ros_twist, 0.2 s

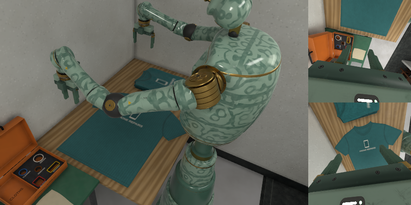R 567 -313 467, 0 0 -100, -100 1 0, 110. L 567 312 471, 0 0 -100, -100 0 0, 50. Base. Camera -118 885 1203, 33 -68 -66, -87 -48 6

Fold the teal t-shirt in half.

right_twist: {linear: {x: 0.002, y: 0.001, z: -0.050}, angular: {x: 0.00, y: 0.00, z: 0.00}}
right_gripper: {position: 0.110}
left_twist: {linear: {x: 0.000, y: -0.001, z: -0.051}, angular: {x: 0.00, y: 0.00, z: 0.00}}
left_gripper: {position: 0.050}
cmd_vel: {linear: {x: 0.000, y: 0.000}, angular: {z: 0.00}}
